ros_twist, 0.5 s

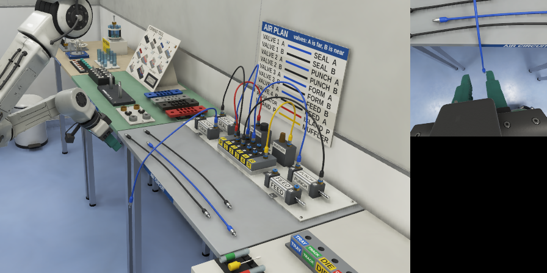R 522 47 948, 58 -15 -80, -22 -97 2, 26. Base. Camera -377 -982 1615, 73 53 -42, 61 -79 5

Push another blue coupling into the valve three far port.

twist: {linear: {x: -0.031, y: -0.004, z: -0.213}, angular: {x: 0.06, y: 0.11, z: 0.02}}
gripper: {position: 0.026}
cmd_vel: {linear: {x: 0.000, y: 0.000}, angular: {z: 0.000}}
